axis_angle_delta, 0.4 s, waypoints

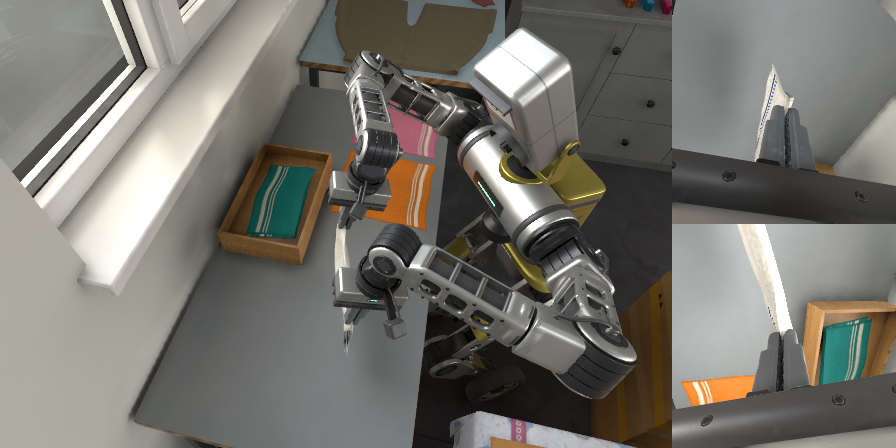R 431 -12 214, 24 -7 -97, 94 -23 25, 3. L 483 195 213, 25 -7 -97, 94 -24 26, 2. Base. Camera 614 530 931, -18 -59 -78, -96 29 0

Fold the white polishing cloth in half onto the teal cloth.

right position: 0.0 0.0 0.0; rotation: -0.82 -0.39 0.41 0.1; gripper: 0.0
left position: 0.0 0.0 0.0; rotation: -0.02 -0.56 0.83 0.1; gripper: 0.0
base: 0.0 0.0 -2.4
